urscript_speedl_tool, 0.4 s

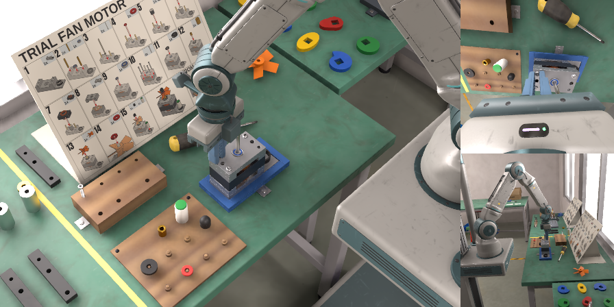R -22 1006 793, 0 100 -2, 60 1 80, 9. Base. Camera 1117, 0 78 62, 100 0 0

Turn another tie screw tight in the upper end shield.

speedl(in_tool([-0.001, 0.001, 0.000, 0.00, 0.01, 2.20]), a=5)
rq_move(255)
set_base([0.000, 0.000, 0.002])
